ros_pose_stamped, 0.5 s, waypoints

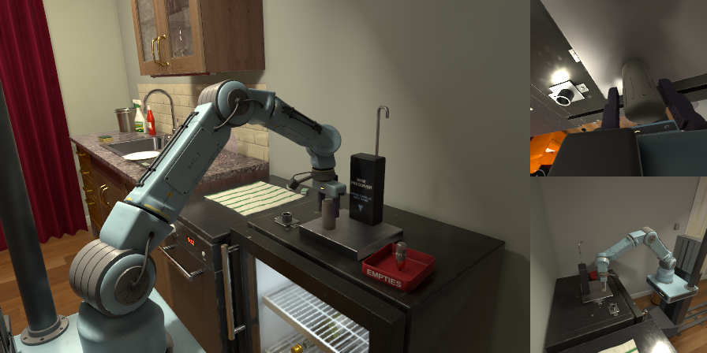R 658 75 86, 0 -1 -100, -12 -99 1, 51. Base. Camera -49 -628 474, 56 78 -28, 80 -59 -4
pose: {position: {x: 0.6578, y: 0.0752, z: 0.0858}, orientation: {x: 0.998, y: -0.059, z: 0.002, w: 0.004}}
gripper: {position: 0.0507}
base: {forward: 0.0000, left: 0.0000, turn_left: 0.000}

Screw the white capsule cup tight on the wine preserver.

pose: {position: {x: 0.6338, y: 0.0624, z: 0.0857}, orientation: {x: 0.872, y: 0.490, z: -0.001, w: 0.003}}
base: {forward: 0.0001, left: 0.0000, turn_left: 0.000}
